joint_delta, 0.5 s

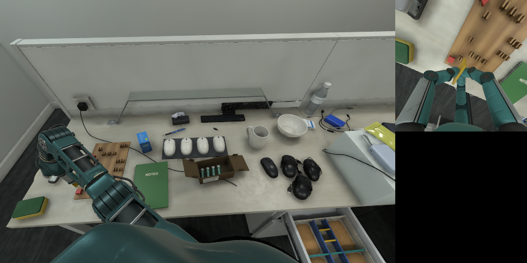R joints -93 53 57 26 -78 140, -1 603 858, 0 1 -100, 71 -70 -1, 1, tips 0 -13 152, 6 4 152, -6 3 152. Torso joints 579. Base. Head 41 49. Camera 89 51 1471, 49 43 -76, 66 -75 0

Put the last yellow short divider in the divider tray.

R543494605450385600499t500511495i487493492m513493492 B500500500
